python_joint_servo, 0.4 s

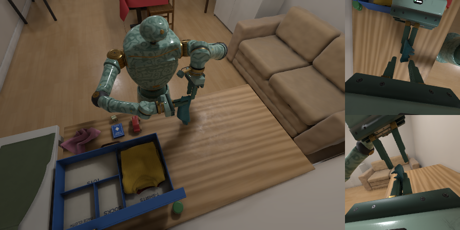R joints 103 29 -74 87 -36 41 -79, 608 58 1043, 1 100 0, 100 -1 0, 4. L joints 137 19 -80 72 151 -129 15, 603 86 1083, 19 -12 -97, -98 -2 -19, 33. Torso joints 137. Base. Camera 1056 -176 1677, -51 19 -84, 30 95 4
right.servo_j([1.794, 0.506, -1.290, 1.515, -0.622, 0.718, -1.376])
right.gripper.move(0.004)
left.servo_j([2.388, 0.338, -1.397, 1.257, 2.631, -2.260, 0.259])
left.gripper.move(0.033)
torso.move(0.137)
base.move(0.000, 0.000, 0.000)

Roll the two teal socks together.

right.servo_j([1.838, 0.517, -1.338, 1.523, -0.538, 0.693, -1.123])
right.gripper.move(0.000)
left.servo_j([2.311, 0.495, -1.263, 1.332, 2.617, -2.165, 0.175])
left.gripper.move(0.036)
torso.move(0.133)
